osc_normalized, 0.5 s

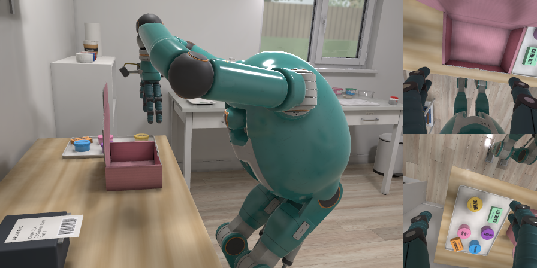R 378 -334 184, -1 4 -100, -23 97 4, 126, tips 0 -75 146, 12 74 147, -12 74 147. L 437 40 200, 0 0 -100, 0 -100 0, 126, tips 0 75 145, 12 -74 147, -12 -74 147. Base. Camera 595 982 402, -31 -91 -27, -95 31 4

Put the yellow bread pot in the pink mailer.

[0.186, 0.167, -0.240, -0.043, -0.025, 0.244, -1.00, 0.000, 0.000, 0.000, 0.000, 0.000, 0.000, 0.000, 0.000, 0.000, 0.000, 0.000, 0.000, 0.000, 0.000, 0.000, -1.00, 0.000, 0.000, 0.000, 0.000, 0.000, 0.000, 0.000, 0.000, 0.000, 0.000, 0.000, 0.000]
